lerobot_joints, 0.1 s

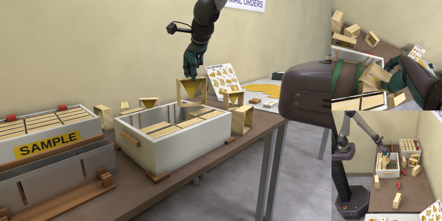R joints 15 26 20 119 89 -28 -70, 524 -34 1042, 2 -5 -100, 88 -47 4, 35, tips 15 22 124, 23 72 125, 6 71 125, -10 42 56, -22 42 51. Torso joints 797. Base. Camera 20 496 1145, 75 -59 -31, -63 -78 -5
{"j1.pos": 15.0, "j2.pos": 26.4, "j3.pos": 20.5, "j4.pos": 119.2, "j5.pos": 89.0, "j6.pos": -28.2, "j7.pos": -70.2, "grip.pos": 36, "thumb_x.pos": 15.3, "thumb_y.pos": 21.9, "thumb_z.pos": 124.3, "index_x.pos": 23.4, "index_y.pos": 71.6, "index_z.pos": 125.2, "middle_x.pos": 6.3, "middle_y.pos": 71.4, "middle_z.pos": 125.5, "ring_x.pos": -10.0, "ring_y.pos": 42.2, "ring_z.pos": 56.1, "little_x.pos": -21.9, "little_y.pos": 42.1, "little_z.pos": 50.8, "t1.pos": 796.8, "forward.pos": 0.0, "left.pos": 0.0, "turn_left.pos": 0.0}

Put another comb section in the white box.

{"j1.pos": 15.4, "j2.pos": 24.7, "j3.pos": 22.1, "j4.pos": 122.3, "j5.pos": 76.4, "j6.pos": -19.0, "j7.pos": -70.8, "grip.pos": 20, "thumb_x.pos": 16.1, "thumb_y.pos": 33.1, "thumb_z.pos": 122.3, "index_x.pos": 22.8, "index_y.pos": 66.3, "index_z.pos": 124.3, "middle_x.pos": 6.1, "middle_y.pos": 65.3, "middle_z.pos": 123.9, "ring_x.pos": -10.5, "ring_y.pos": 41.7, "ring_z.pos": 56.7, "little_x.pos": -21.6, "little_y.pos": 42.1, "little_z.pos": 50.7, "t1.pos": 796.8, "forward.pos": 0.1, "left.pos": -0.1, "turn_left.pos": 0.0}
